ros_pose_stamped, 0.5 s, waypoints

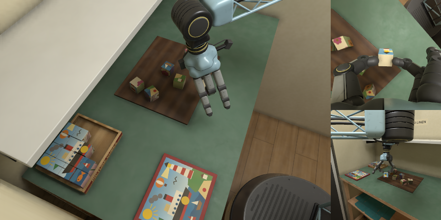R 648 -46 110, -22 -19 -96, -75 66 4, 32, tips 0 -29 158, 30 110 168, 0 26 160, -30 114 166. Camera 482 459 738, 29 -45 -84, -83 -56 1
pose: {position: {x: 0.6478, y: -0.0459, z: 0.1105}, orientation: {x: 0.412, y: -0.899, z: 0.041, w: 0.139}}
gripper: {position: 0.0320}
thumb: {thumb_x: 0.0000, thumb_y: -0.0295, thumb_z: 0.1577}
index: {index_x: 0.0303, index_y: 0.1105, index_z: 0.1677}
middle: {middle_x: 0.0000, middle_y: 0.0258, middle_z: 0.1597}
ring: {ring_x: -0.0303, ring_y: 0.1141, ring_z: 0.1659}

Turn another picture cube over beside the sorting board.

pose: {position: {x: 0.6177, y: -0.0139, z: 0.1071}, orientation: {x: 0.715, y: -0.664, z: 0.147, w: 0.163}}
gripper: {position: 0.0170}
thumb: {thumb_x: 0.0000, thumb_y: -0.0280, thumb_z: 0.1570}
index: {index_x: 0.0303, index_y: 0.1104, index_z: 0.1677}
middle: {middle_x: 0.0000, middle_y: 0.0235, middle_z: 0.1589}
ring: {ring_x: -0.0303, ring_y: 0.1167, ring_z: 0.1637}
